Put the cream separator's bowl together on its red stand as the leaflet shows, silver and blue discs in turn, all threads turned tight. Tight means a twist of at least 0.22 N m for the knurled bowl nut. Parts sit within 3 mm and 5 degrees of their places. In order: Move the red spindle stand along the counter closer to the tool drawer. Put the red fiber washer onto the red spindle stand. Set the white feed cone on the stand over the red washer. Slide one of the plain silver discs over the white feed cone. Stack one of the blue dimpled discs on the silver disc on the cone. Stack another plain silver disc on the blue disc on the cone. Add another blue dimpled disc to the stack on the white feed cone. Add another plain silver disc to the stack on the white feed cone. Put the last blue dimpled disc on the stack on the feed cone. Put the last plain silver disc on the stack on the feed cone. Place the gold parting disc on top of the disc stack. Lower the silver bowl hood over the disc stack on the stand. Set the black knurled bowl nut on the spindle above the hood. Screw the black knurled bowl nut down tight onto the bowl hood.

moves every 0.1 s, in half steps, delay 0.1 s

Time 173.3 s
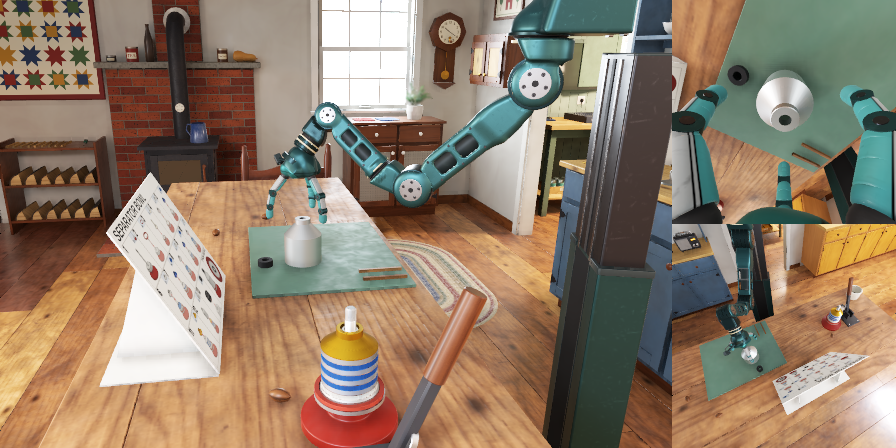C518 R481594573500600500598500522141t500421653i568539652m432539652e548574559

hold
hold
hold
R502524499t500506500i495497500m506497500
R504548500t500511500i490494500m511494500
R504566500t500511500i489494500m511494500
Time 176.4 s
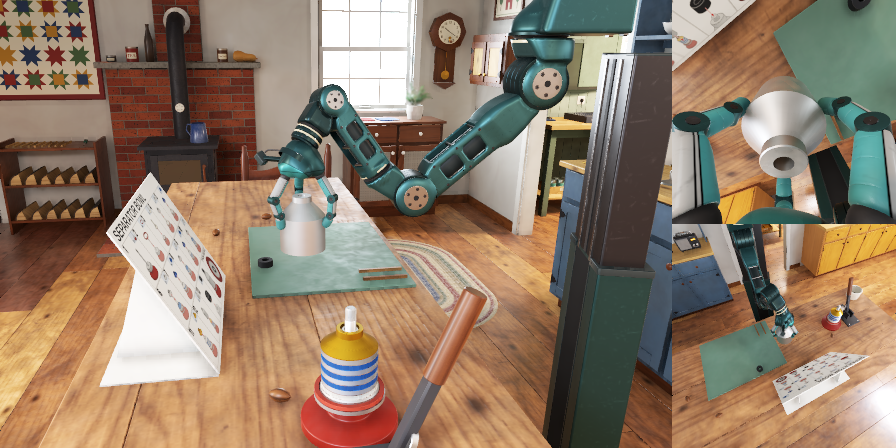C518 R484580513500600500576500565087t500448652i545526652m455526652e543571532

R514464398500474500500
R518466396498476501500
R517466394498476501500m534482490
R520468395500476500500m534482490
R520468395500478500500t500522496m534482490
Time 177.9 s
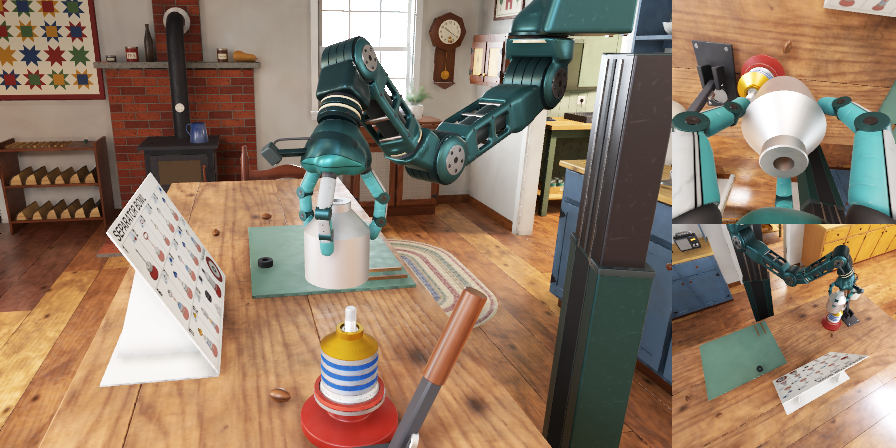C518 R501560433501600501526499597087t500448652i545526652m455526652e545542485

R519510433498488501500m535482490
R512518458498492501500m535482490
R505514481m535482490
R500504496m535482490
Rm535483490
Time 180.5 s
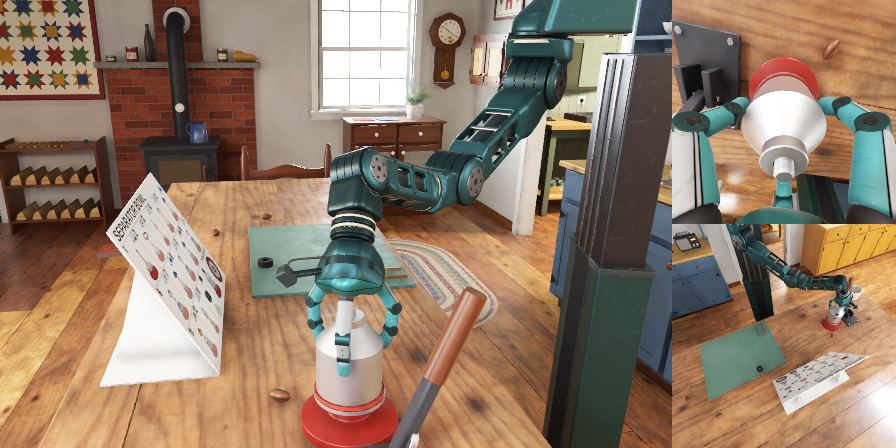C518 R506597417500600500516500599087t500448652i545526652m455526652e553551482

Rm535484490
R500500500t500511499i481490497m519491497
Rt500499500i500500501m501500500
Ri501500500m499500500
Rt500499500i501501500m499501500
Rt500499500i501501500m499501500
Rt500498500i502501500m498501500
Rt500492500i507504500m493504500
Rt500490500i508505500m491505500
Rm493504500
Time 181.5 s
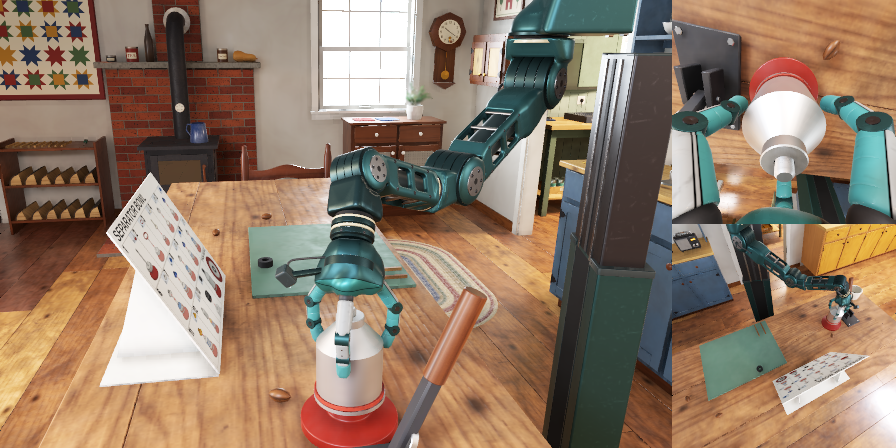C518 R506597417500600500516500599097t500443652i549529653m451528653e553551482

Rt500497500m497502500
hold
hold
R501498502
hold
R500486500
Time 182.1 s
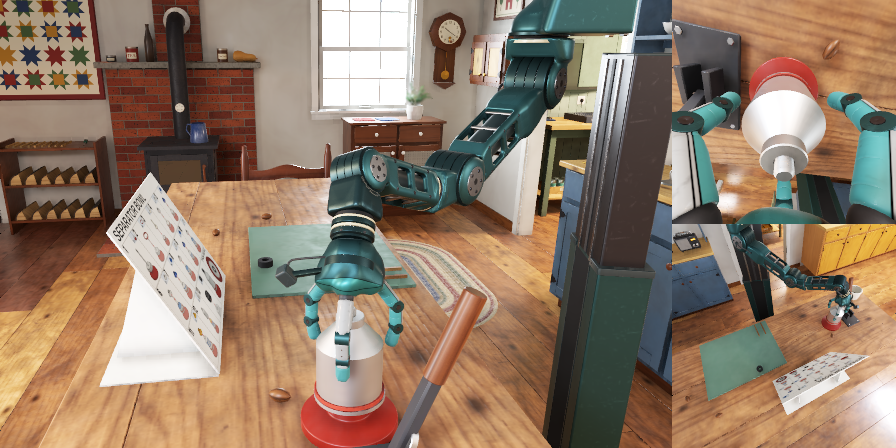C518 R506597417500600500516500599112t500436652i556532653m444532653e553551482

R500468500
R497444503
R494426511500498500500
R484434533500500500500
R470468570500506500500
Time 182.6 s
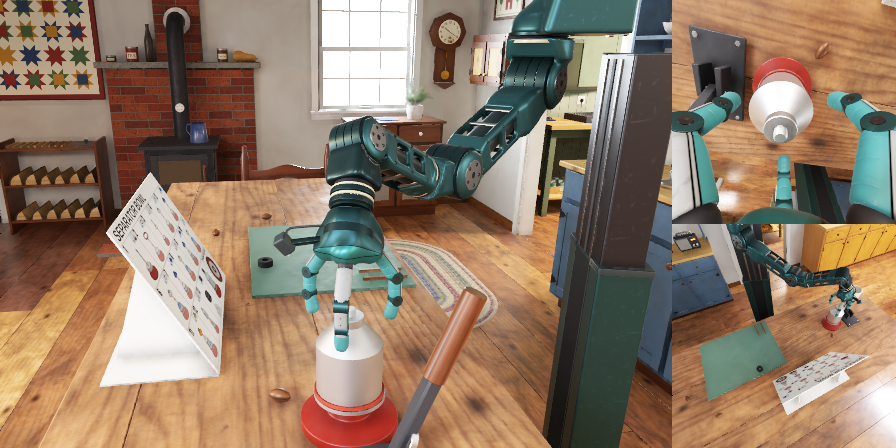C518 R505586418499600500516500599112t500436652i556532653m444532653e552548482

R457498595499512498500
R452514604499514498500
R451520602502516499500
R454524599502516499500
R456524598502518499500
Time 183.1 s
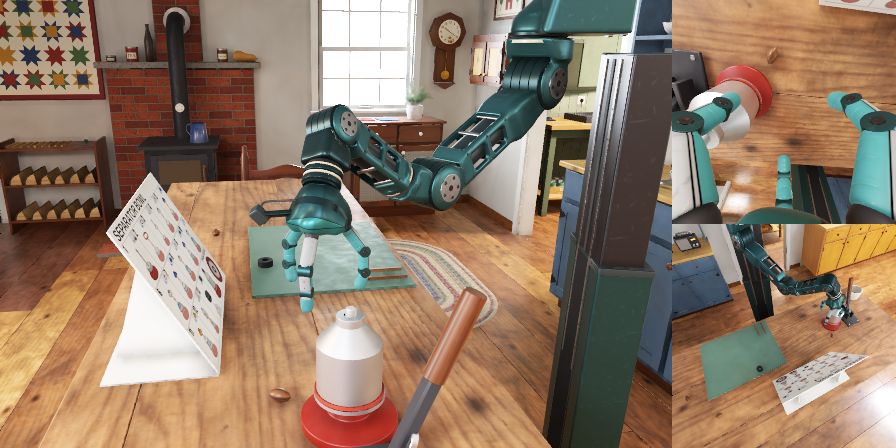C518 R495584441500600499526501597112t500436652i556532653m444532653e547557494

R457526600502516499500
R459528601500516500500
R459528601500516500500
R462526602500516500500
R464526601502516499500
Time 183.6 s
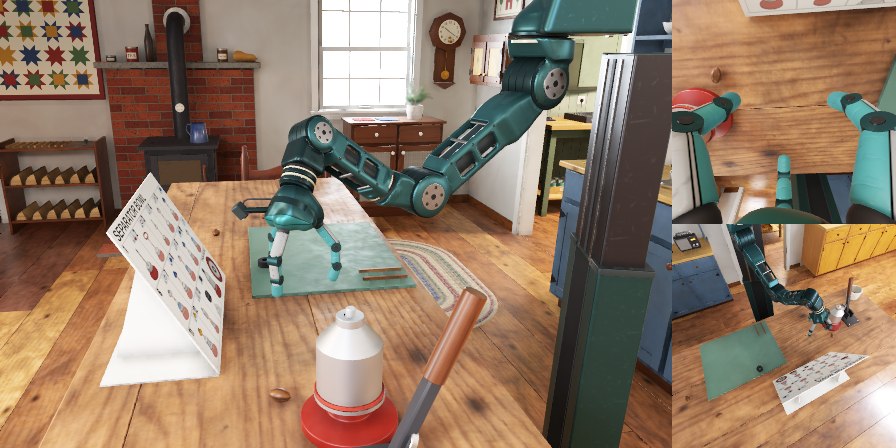C518 R484591467500600499540501592112t500436652i556532653m444532653e544564509

R466528602502518499500
R467526604501518502500
R469526603501518502500
R469526603500518500500
R470528605500518500500
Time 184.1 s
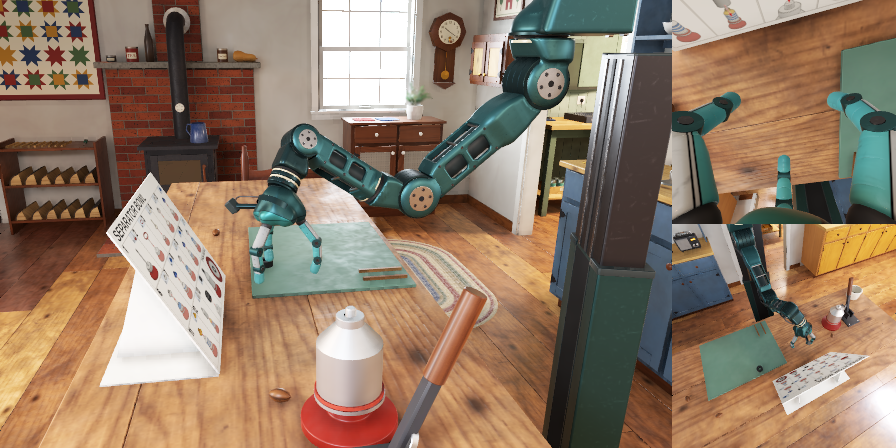C518 R474599497500600500555501583112t500436652i556532653m444532653e542569524

R472528604500518500500
R473526603502518499500
R472526606502518499500
R472526606501518502500
R474526605501518502500
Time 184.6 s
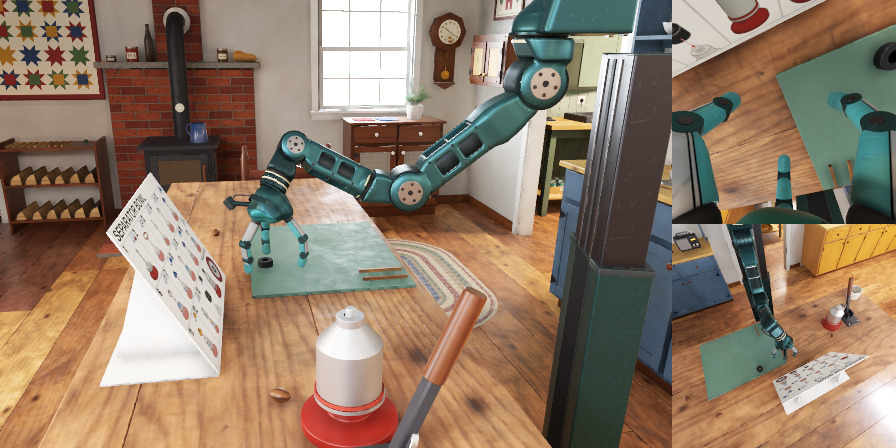C518 R466606525500600500568500573112t500436652i556532653m444532653e541569537

R475526607501518502500
R475526607500518500500
R477524602500516500500
R479524597501514502500
R482520582503512501500
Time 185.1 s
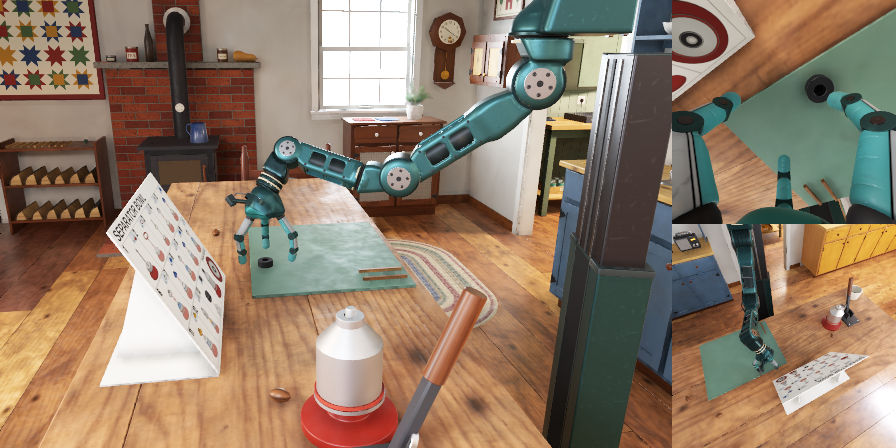C518 R460613553500600499579500561112t500436652i556532653m444532653e538565550

R487516565503510501500
R491508539501508502500
R496504517
R499500503500500500500
hold
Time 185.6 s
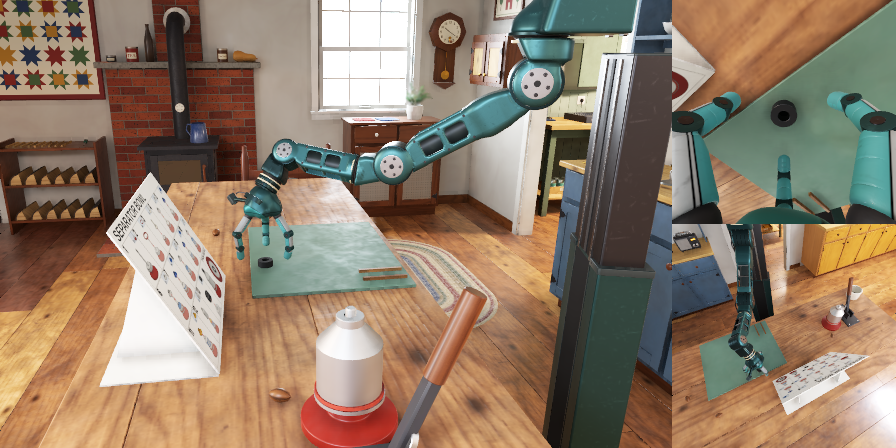C518 R457616565500600500583500556112t500436652i556532653m444532653e536560557

hold
hold
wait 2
R500518500t500508500i496498500m504498500
R500534500t500514500i491495500m509495500
R500536500i491495500m510494500
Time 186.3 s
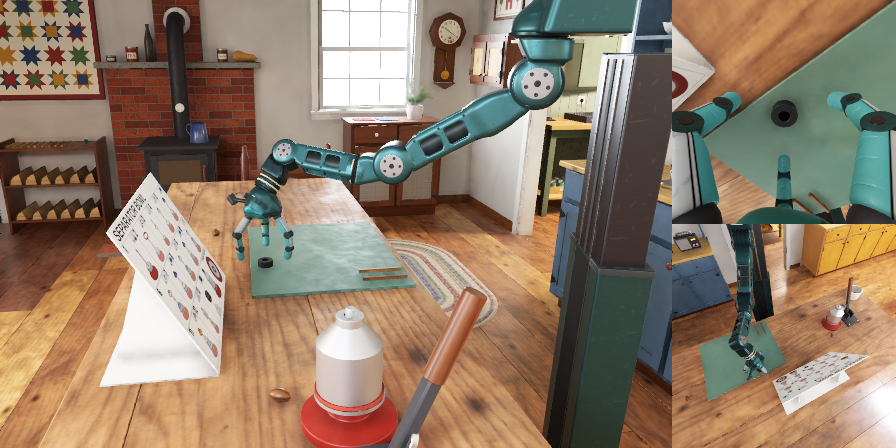C518 R457617564500600500583500556110t500437653i555532653m445532653e536559557

R500524500i490494500m510494500
Ri490494500m510494500
R502504499t500502500i490494500m510494500
Rt500505500i490494500m510494500
Rt500511500i489494500m511494500
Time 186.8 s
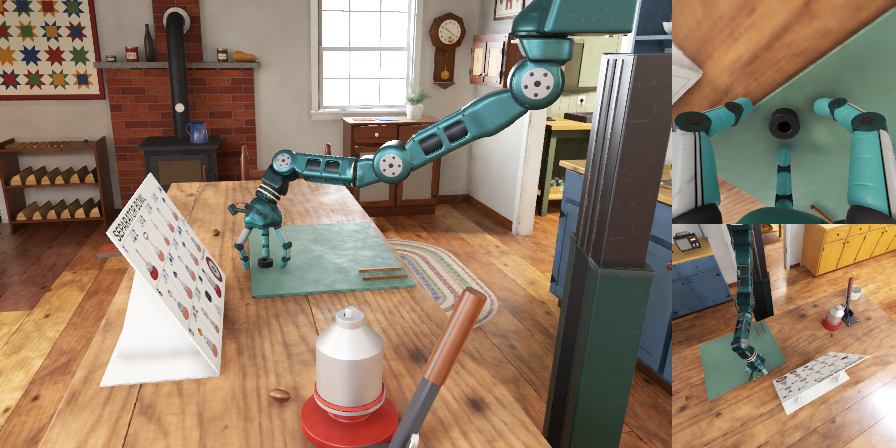C518 R458623564500600500583500556079t500450652i540523653m460523653e536559557

Rt500512500i489494500m511494500
Rt500512500i489494500m511494500
Rt500512500i489493500m511494500
Rt500512500i495497500m505497500
Rt500511500i494497500m505497500
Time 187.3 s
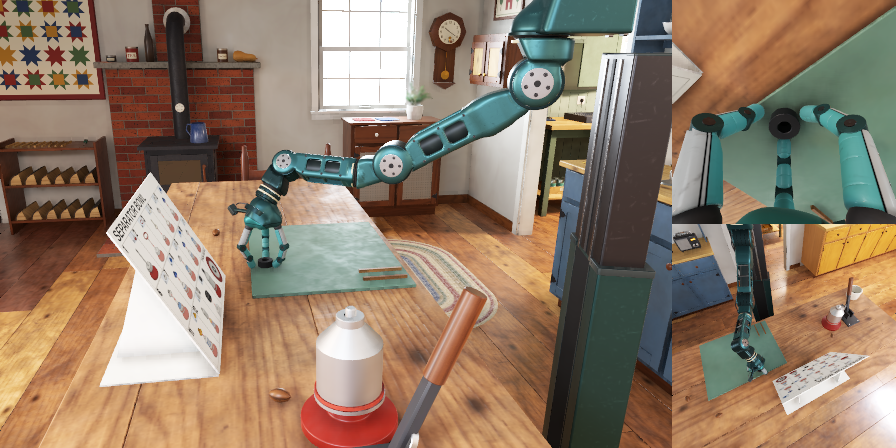C518 R458623564500600500583500556044t500466653i525514653m475514653e536559557

Rt500504498i492496497m507496497
Rt500509495i483490492m517490492
R500488500500496500500t500514493i477487487m523487487
R499472498500488500500t500516493i476486487m524486487
R499452494500480500500t500518492i474485484m527485484
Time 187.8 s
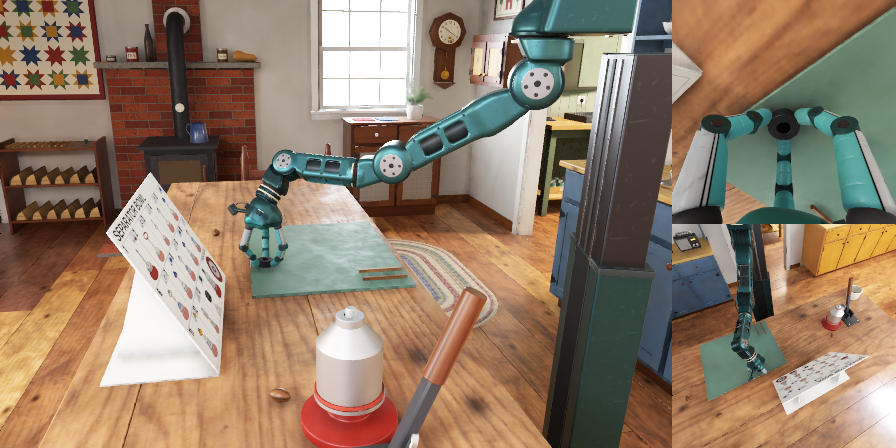C518 R458623564500600500583500556031t500475651i520512652m480512652e536559557

R501436487500474500500i474485484
R503428477500468500500
R503424468500464500500
R504424459500462500500
R504428455501462497500m527484484
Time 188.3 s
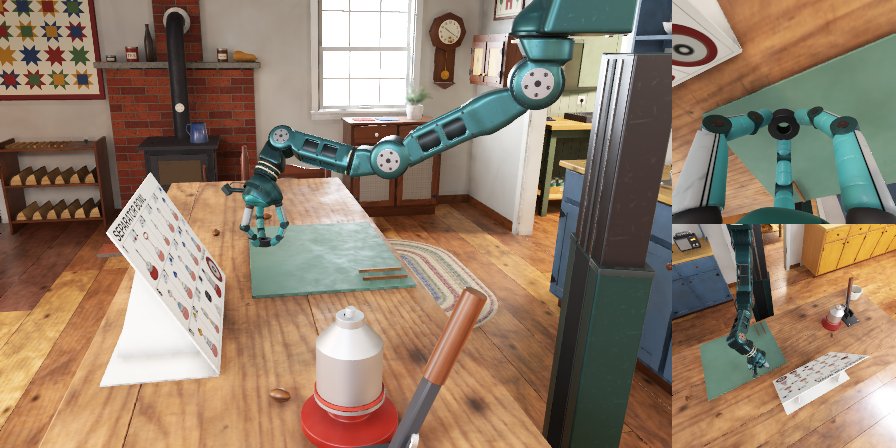C518 R458606560499600500565500576030t500476651i520511652m480512652e533556557

R503430448499464498500
R506432443499464498500
R505436437499462498500
R506438434499462498500
R506440430499462498500
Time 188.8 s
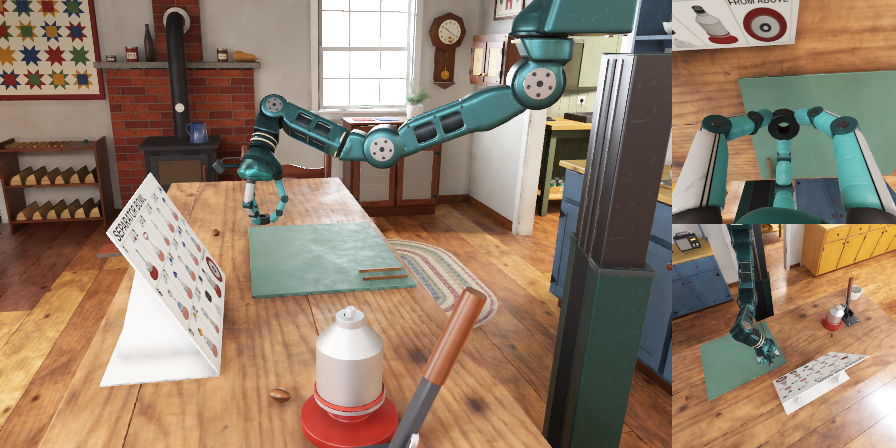C518 R459588546500600500536500593030t500476651i520511652m480512652e528548552

R505442428500464500500
R504448430500468500500
R506456438500472500500
R505472461499480498500
R502488484
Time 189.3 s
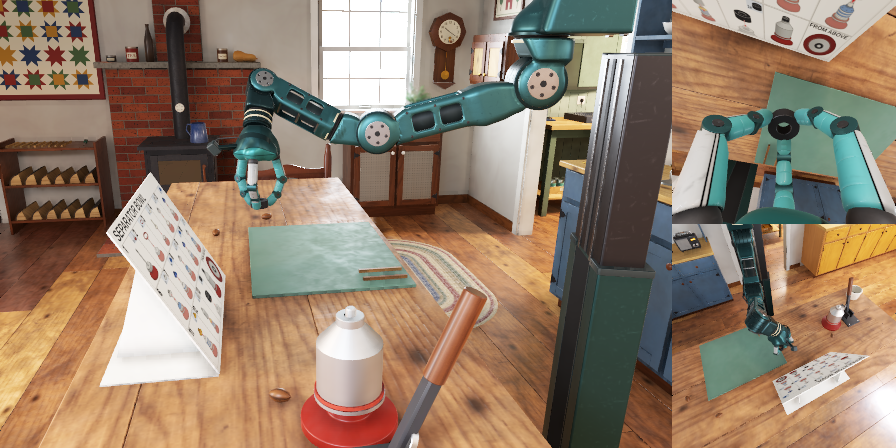C518 R460574528500600501506499600030t500476651i520511652m480512652e524538542

hold
hold
Rm527483483
hold
B500500501
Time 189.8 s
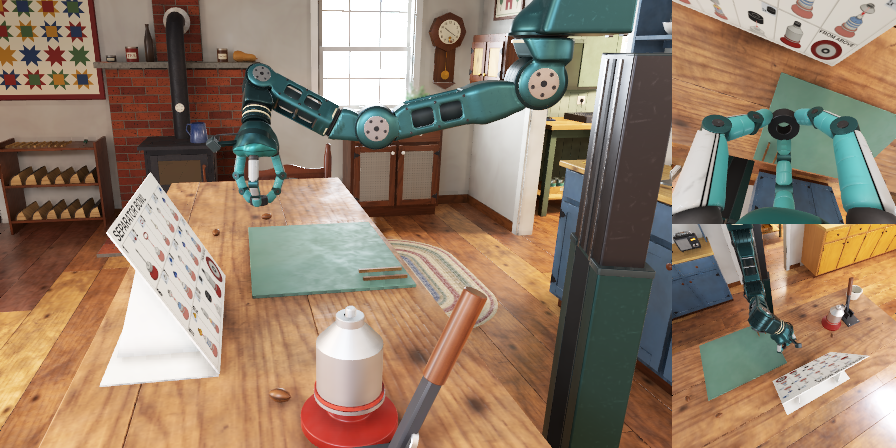C518 R461572526500600500502500600030t500476651i520511652m480512652e523536541

B500500508
B501500519
R501500497t500517493i474484484m527483483 B501500533
Rm527483483 B501500545
R499500494m527483483 B501500555
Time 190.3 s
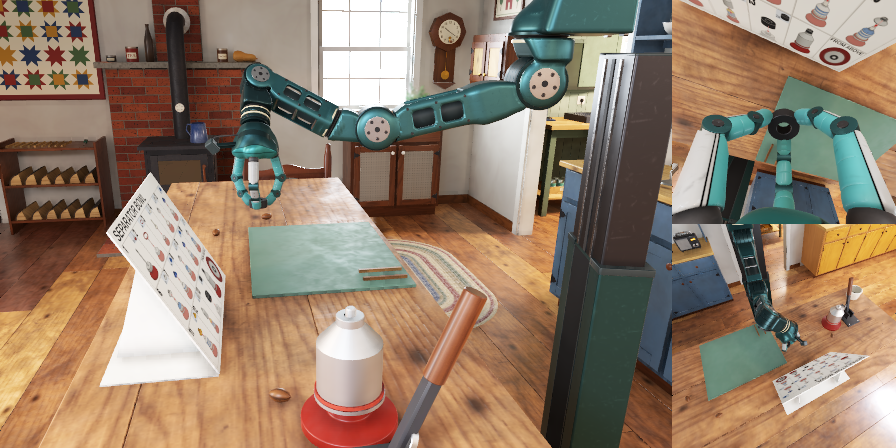C518 R461572518500600500497500600030t500476651i520511652m480512652e523536536

Rm526483484 B502500563
R501498497t500516493i474485484m526483484 B502500570
Ri475485485m526483484 B502500575
Ri475485485m525483484 B502500579
R502500499t500515493i475485485m525484484 B503500580
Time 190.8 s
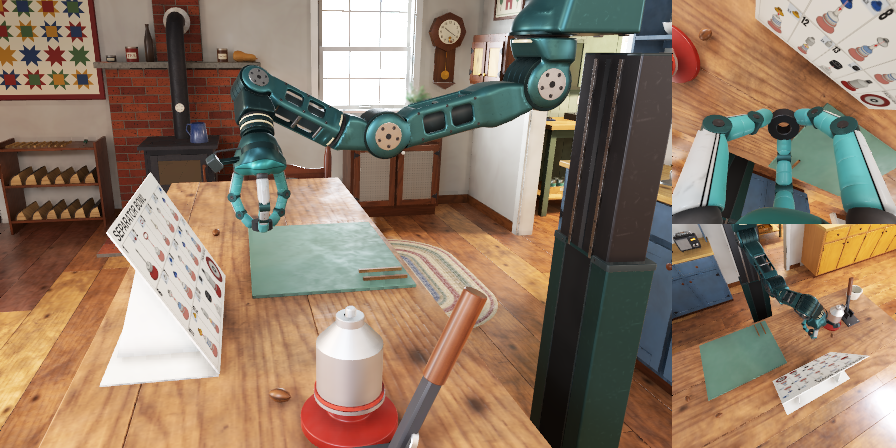C518 R469572480500600500474500596030t500476651i520511652m480512652e524536512

Ri475485485m525484484 B503500579
Ri475485485m525483484 B502500576
Ri475485485m525483484 B502500571
Rm525483484 B502500565
Rm525483484 B502500556
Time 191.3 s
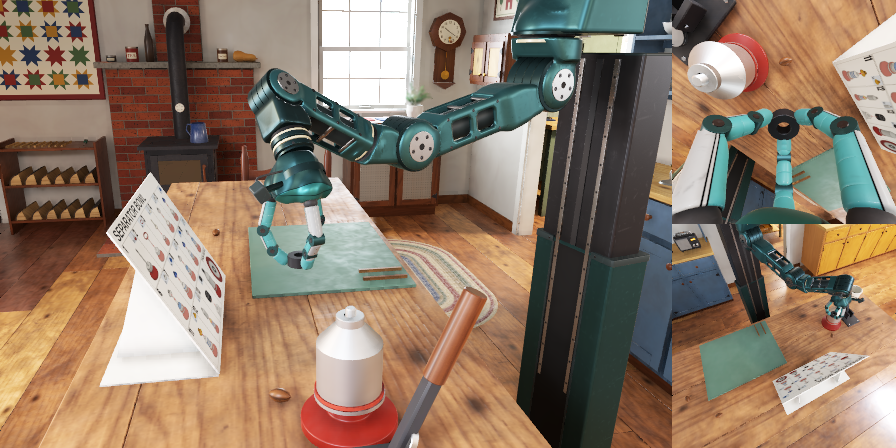C518 R489572438500600500448500585030t500476651i520511652m480512652e534536485

Rm525483484 B501500545
R497500503m525483484 B501500534
Rm525483484 B501500522
Rm525483484 B500500510
R497498503m525483484
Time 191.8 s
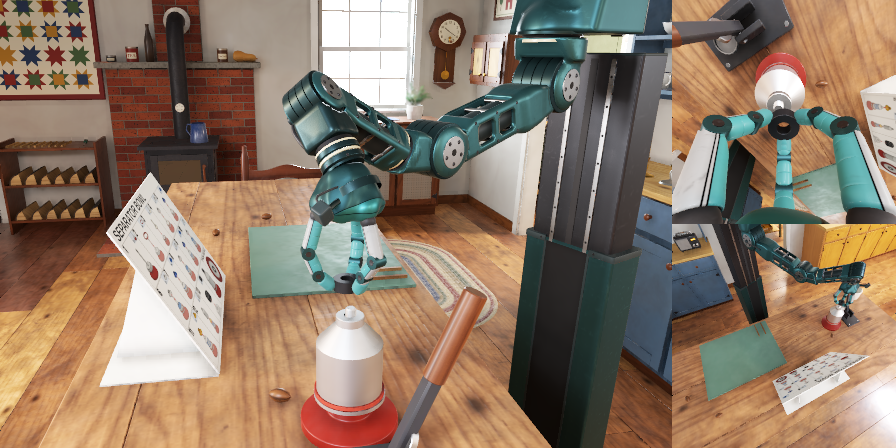C518 R505572419500600500435500576030t500476651i520511652m480512652e542536472

Ri475485484m525483484
Ri475485485m525483484
Ri475485485m525483484
Ri475485485m525482484
Ri475485485m525482484
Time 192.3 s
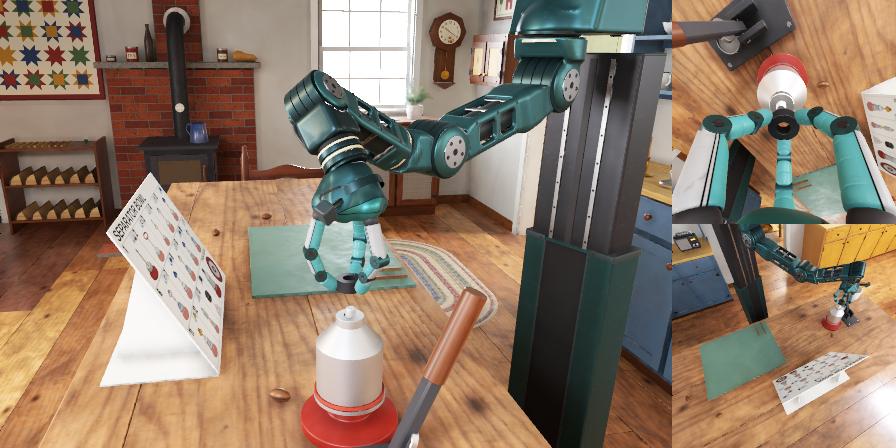C518 R505572419500600500435500576030t500476651i520511652m480512652e542536472

Ri475485485m525482484
Ri475485485m525482484
Ri475484485m525482484
R500500500m525482484
R500502500500498500500m525482484
R502504499500492500500m525482484
R501506497500484500500m525482484
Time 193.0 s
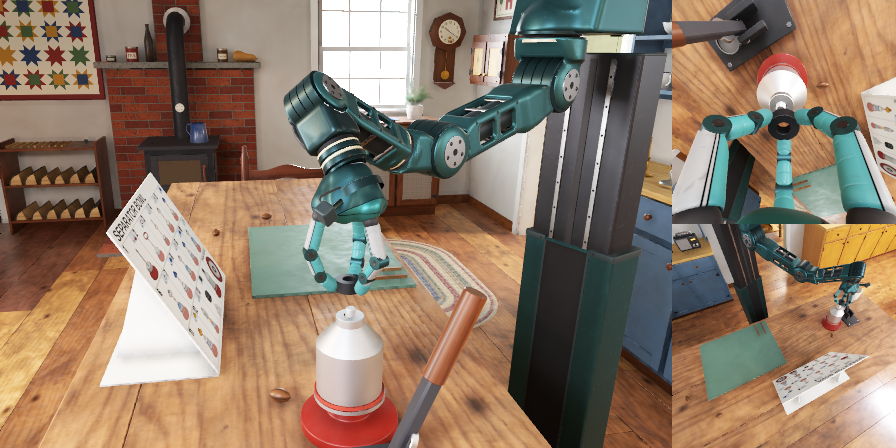C518 R505572419500600500434500575030t500476651i520511652m480512652e542536472

R502510495501478502500i475484485m525482484
R502514495501474502500t500515494i475484485m525482484
R503514497501474502500i475484485m525482484
R503514497501478502500i475484485m525482484
R501512497501484502500i475485485m525482484
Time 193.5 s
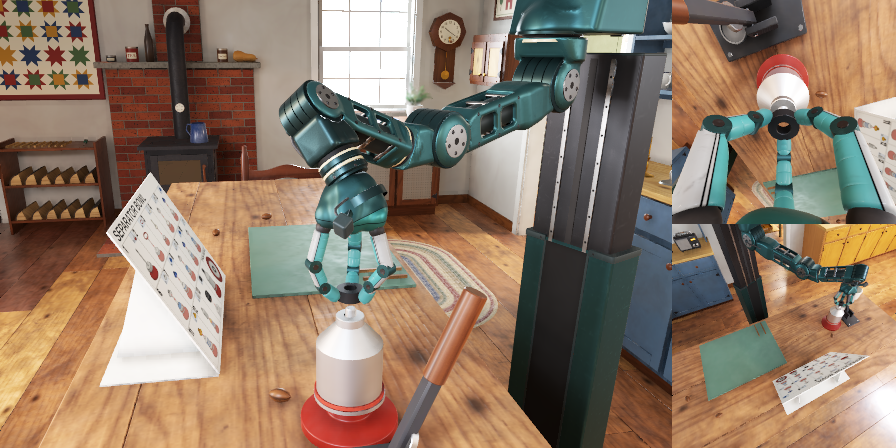C518 R506575418499600501422499562030t500476651i520511652m480512652e542532470

R502512499i476485485m524482484
R500512500i476485485m524482484
R500514500t500514494i476485486m524482485
R500514500i476485486m524482485
R500510500500504500500i476485485m524482484
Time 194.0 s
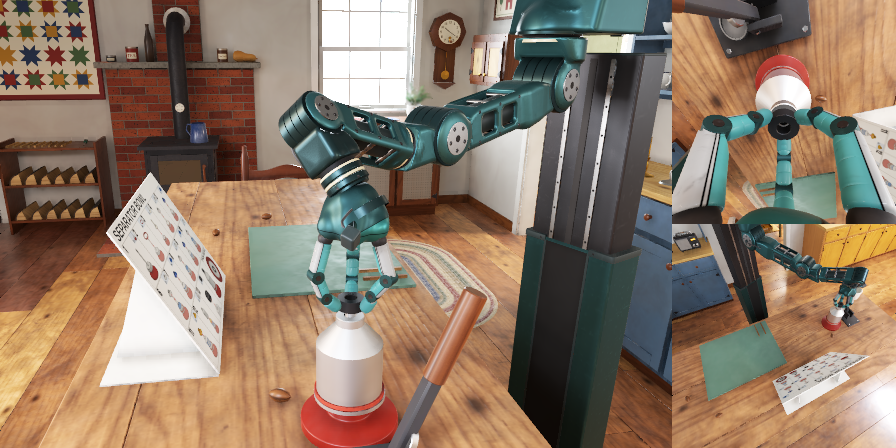C518 R506579417498600501417498556030t500476651i520511652m480512652e542531469

R500506500500512500500i476485485m524482484
R500502500500528500500i476485485m524482484
R500502500500544500500i476485485m524482484
R500502500500558500500i476485485m524482484
R498502501500570500500t500515494i476484485m524482484
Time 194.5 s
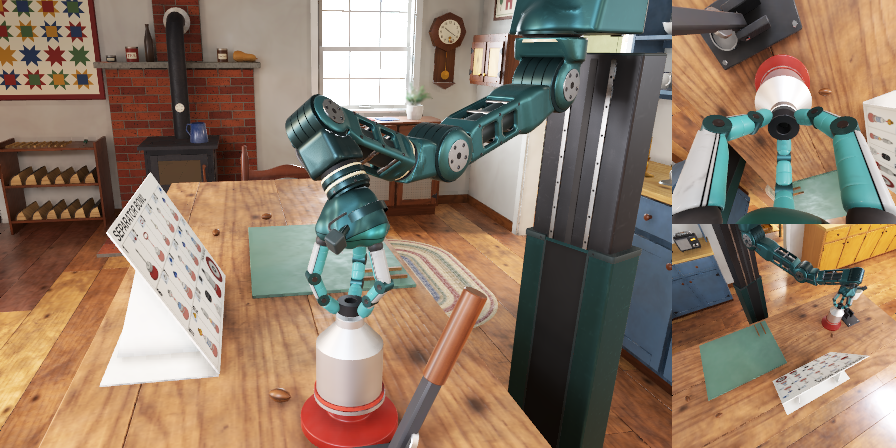C518 R506580417498600501429498571030t500476651i520511652m480512652e543538471

R498502501500580500500i476484485m524481484
R500502500500584500500i476484485m524481484
R500502500500584500500i476485485m524481484
R500502500500582500500t500514494i476484485m524481484
R500502500500582500500i476485485m524481484
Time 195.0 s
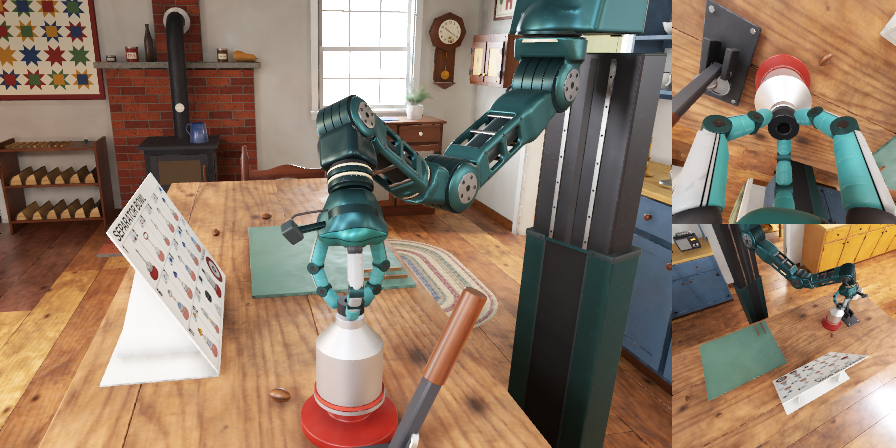C518 R506580418501600502499498600030t500476651i519511652m480512652e548552473

R500500500500582500500i476485485m524481484
R500500500501568502500i476485485m524481484
R500500500501536502500i476484485m524481484
Ri476484485m524481484
Ri476484485m524481484
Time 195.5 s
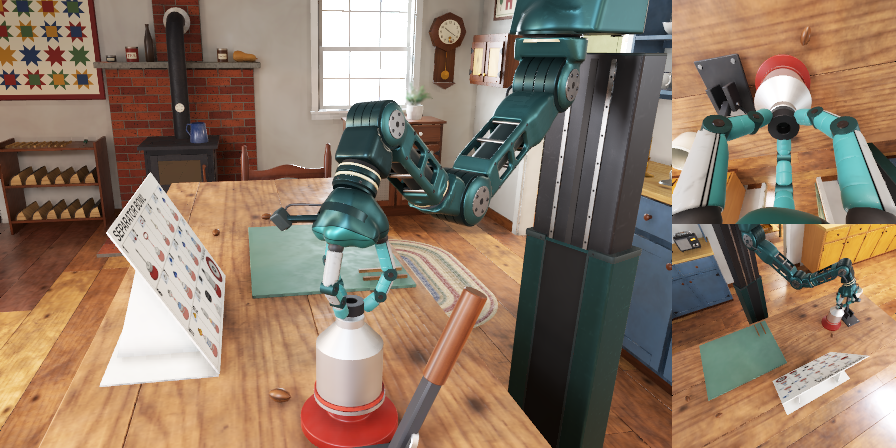C518 R506580418501600501550499587030t500476651i519511652m480512652e554557472

Ri476484485m524481484
R500500500500500500500t500508497i486491493m514489493
R500498500498500501500t500501500i499499500m501499500
R500494500496500502500t500499500i501500500m499500500
R500490500t500499500i501501500m499501500
R500484500t500498499i501501499m499501499
R500474500
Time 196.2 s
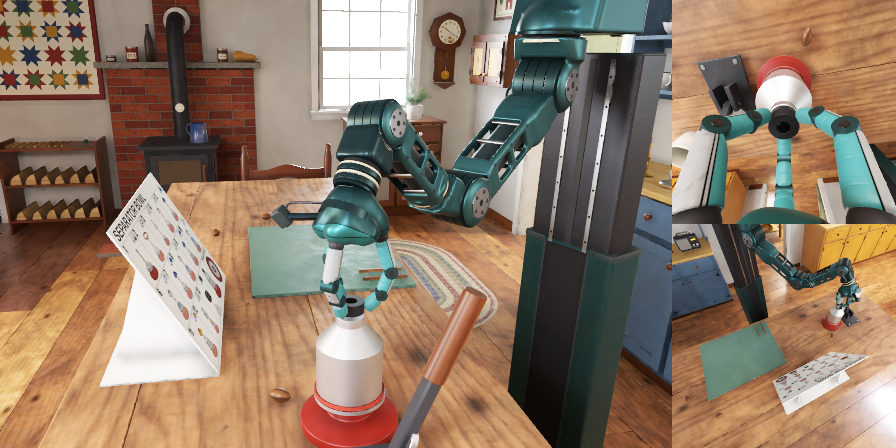C518 R506579418500600500550500587035t500474652i522512653m478513653e554558472

R501476502
R501488502t500500501i503502500m498501500
R500498500t500499501m497502500
hold
hold
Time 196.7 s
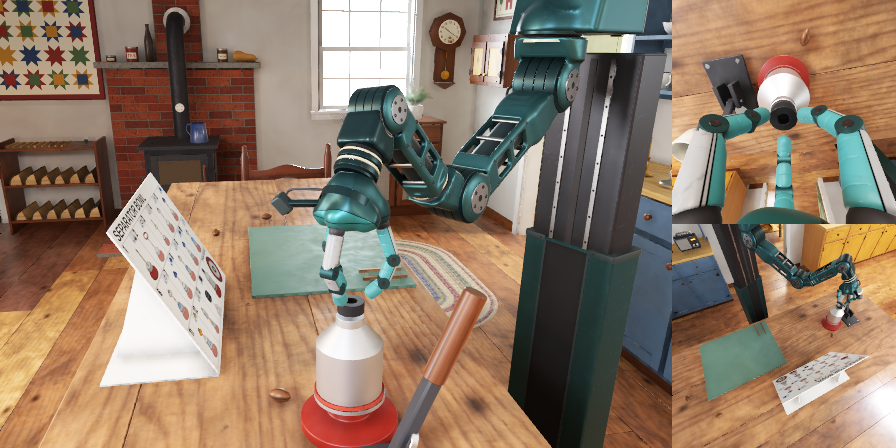C518 R506575418500600500550500587039t500472652i524514652m476514652e553555471

R500500500501458502500t500504500i496498500m504498500
R500500500501416502500t500510500i491495500m509495500
R498500501500398500500t500511500i490494500m509495500
R498500501499398498500t500502500i497498499m503498499
R498498501499396498500t500511496i485492493m514492493
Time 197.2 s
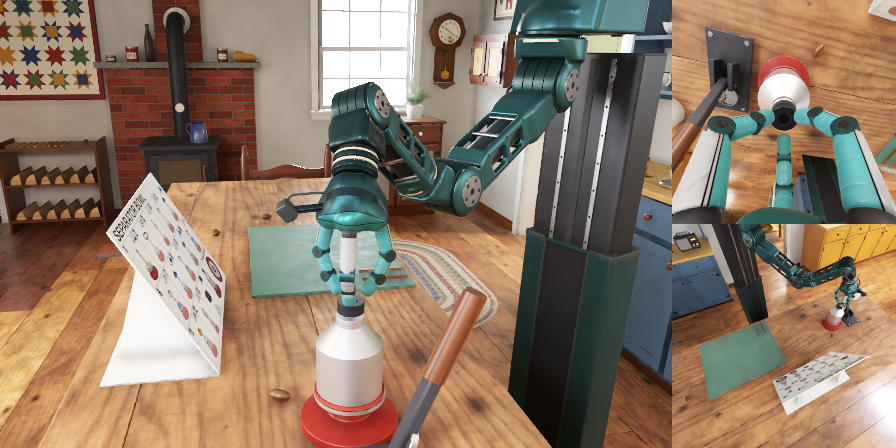C518 R506575418499600501505499600025t500480652i518510652m481511652e549552473

R500498500499400498500t500502500i498499500m503498500
R502498499499408498500t500502501m501500502
R502500499500418500500t500499501i501501502m498501502
R500502500500434500500t500499501i502501502m498501502
R500510500500464500500t500504499i495497498m505497498
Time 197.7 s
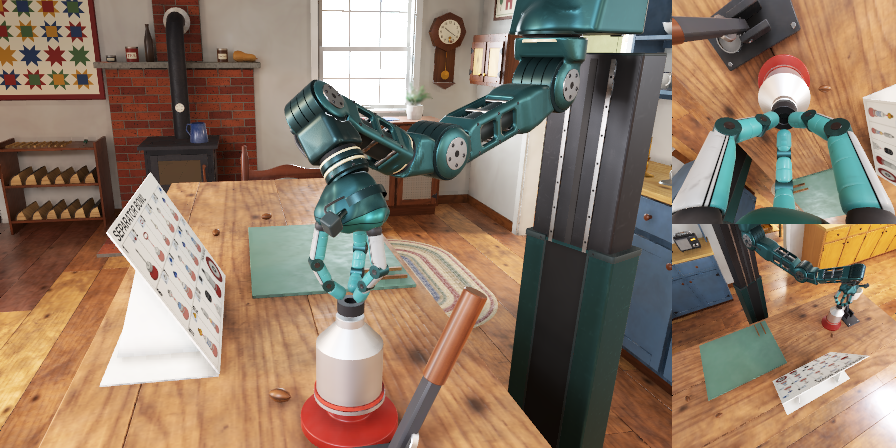C518 R506575418500600500427500569015t500484652i513508652m486508652e542535471

R500516500500502500500t500499501i501501501m499500501
R500512500500542500500
R498508501500572500500
R497510499500590500500i503502501
R497510499500602500500t500497501m498501501
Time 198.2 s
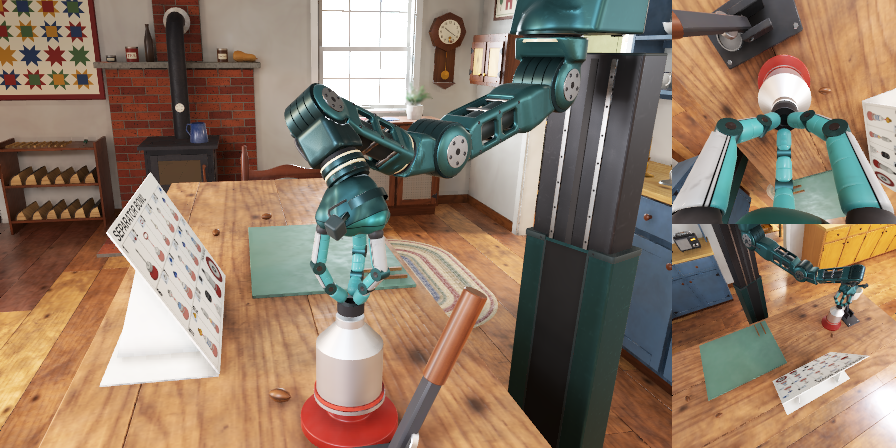C518 R506576418500600500435500576012t500486652i512507652m487507652e543538471

R499510498500606500500t500497501i503502501m498501501
R499510498500608500500
R499510498500608500500t500497502m497502502
R499510498500604500500t500496502i503502502
R499502498500572500500
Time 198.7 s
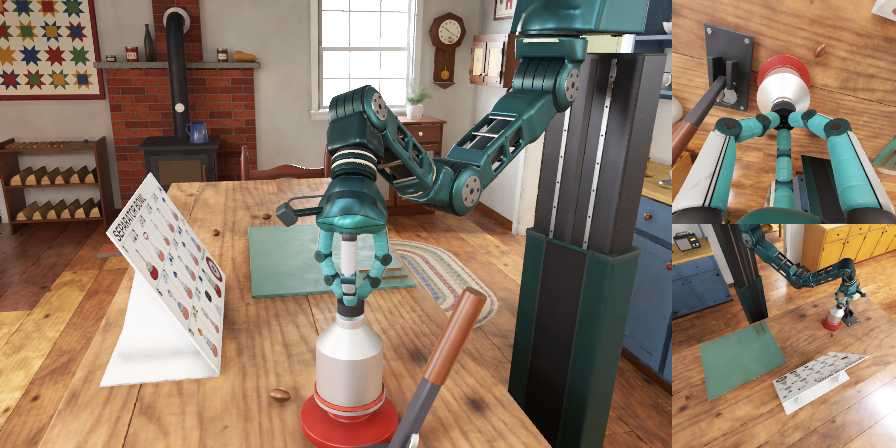C518 R506576418500600500521500598014t500485652i513508652m487508652e550554473

R497494499
R497494499500476500500
R498496501500428500500t500501500i500500499m500500499
R499498503500402500500t500502499i498499499m501499499
R501498502498396501500
